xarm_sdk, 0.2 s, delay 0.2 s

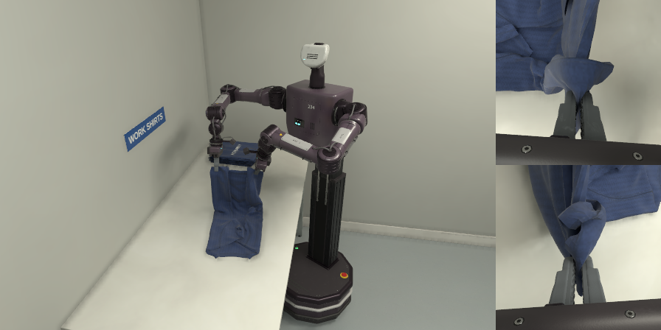R 463 -309 1071, 22 15 -96, 74 62 26, 7. L 349 -135 1071, -9 -46 -88, -70 -60 39, 5. Base. Camera 1424 930 1909, -61 -64 -47, -71 71 -4
right.set_servo_cartesian([462.9, -309.1, 1071.1, 164.6, 1.3, 129.7])
right.set_gripper_position(57)
left.set_servo_cartesian([348.9, -135.3, 1070.7, 156.4, -15.9, -42.9])
left.set_gripper_position(38)
base.move(0.0, 0.0, 0.0)

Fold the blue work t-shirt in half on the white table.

right.set_servo_cartesian([516.3, -263.8, 1066.2, 163.7, 3.3, 129.1])
right.set_gripper_position(38)
left.set_servo_cartesian([401.2, -90.3, 1063.5, 163.1, -14.5, -45.4])
left.set_gripper_position(18)
base.move(0.0, -0.1, 0.0)
